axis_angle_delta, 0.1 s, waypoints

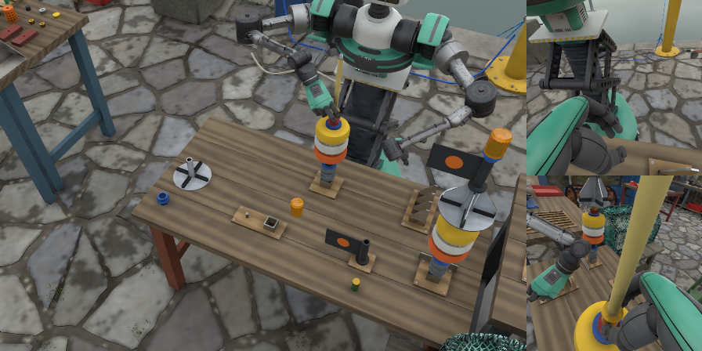R 463 -5 385, -27 36 -89, 80 60 0, 20, tips 14 28 124, 24 62 126, 6 63 126, -10 40 57, -21 40 52. L 370 256 185, -22 41 -89, 87 49 1, 18, tips 15 -30 124, 23 -63 125, 6 -64 125, -10 -40 66, -21 -39 59. Base. Camera 1692 352 1523, -58 -30 -76, -44 90 -2

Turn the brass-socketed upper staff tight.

right position: -0.1 0.0 0.0; rotation: 0.00 0.01 -1.00 43.1; gripper: 0.6; thumb: 0.3 1.8 -0.6; index: -0.2 -1.0 -0.3; middle: -0.1 -0.9 -0.3; ring: 0.0 0.2 -0.1; little: 0.0 0.0 0.0
left position: 0.1 0.0 0.1; gripper: 1.8; thumb: 0.0 0.0 0.0; index: 0.0 0.0 0.0; middle: 0.0 0.0 0.0; ring: 0.0 0.0 0.0; little: 0.0 0.0 0.0
base: 0.0 0.0 0.0
